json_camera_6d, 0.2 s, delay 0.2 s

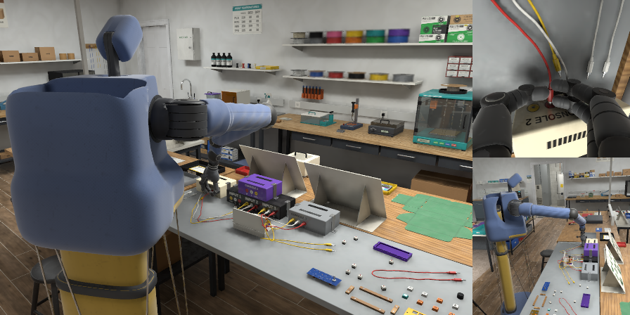R -164 213 2213, -16 86 48, -68 -45 58, 3, tips 0 -15 159, 15 8 161, -15 13 160. Base. Camera 890, -1 -95 -30
{"arm": {"position": [-0.164, 0.213, 2.213], "rotation": [-0.714, 0.236, -0.660, -0.683, -0.446, 0.579], "gripper": 0.003, "thumb": [0.000, -0.015, 0.159], "index": [0.015, 0.008, 0.161], "middle": [-0.015, 0.013, 0.160]}, "base": [0.000, 0.000, 0.000]}

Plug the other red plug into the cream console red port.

{"arm": {"position": [-0.164, 0.214, 2.213], "rotation": [-0.715, 0.235, -0.659, -0.681, -0.447, 0.580], "gripper": 0.015, "thumb": [0.000, -0.019, 0.159], "index": [0.015, 0.019, 0.159], "middle": [-0.015, 0.018, 0.160]}, "base": [0.000, 0.000, 0.000]}
